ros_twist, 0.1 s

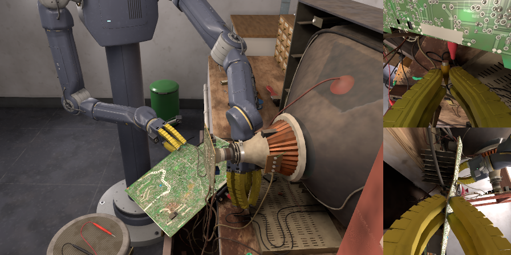R 533 38 47, 97 25 -6, 13 -28 95, 2. L 856 72 53, 43 -20 -88, -19 93 -31, 5. Camera 1323 -325 685, -75 38 -54, 45 89 0

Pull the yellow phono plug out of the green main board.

right_twist: {linear: {x: 0.000, y: 0.000, z: 0.000}, angular: {x: 0.00, y: 0.00, z: 0.00}}
right_gripper: {position: 0.000}
left_twist: {linear: {x: 0.000, y: 0.005, z: -0.033}, angular: {x: 0.07, y: -0.02, z: 0.06}}
left_gripper: {position: 0.000}
